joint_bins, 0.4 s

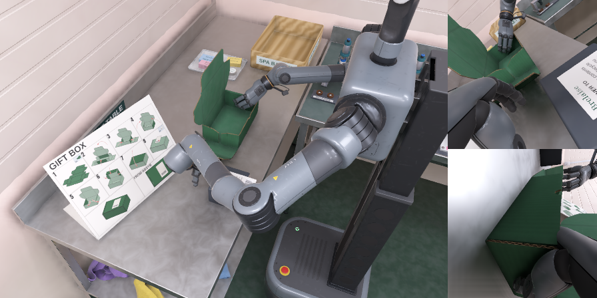R joints -12 41 -15 113 58 -34 -88, 519 -260 29, 72 -11 -69, 14 99 -1, 3, tips 15 36 123, 24 55 124, 6 57 123, -14 59 120. L joints 41 65 -58 101 106 -51 -60, 513 180 66, 0 -5 -100, -6 100 -5, 80, tips 17 2 123, 28 -95 125, 6 -95 124, -17 -95 121. Torso joints 738. Base. Camera 125 924 1099, 25 -63 -74, -93 -37 0

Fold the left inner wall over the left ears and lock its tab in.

128 128 128 127 128 129 127 0 128 128 128 128 128 128 128 128 128 128 128 128 131 109 116 119 114 139 136 213 128 128 128 128 128 128 128 128 128 128 128 128 129 128 128 128
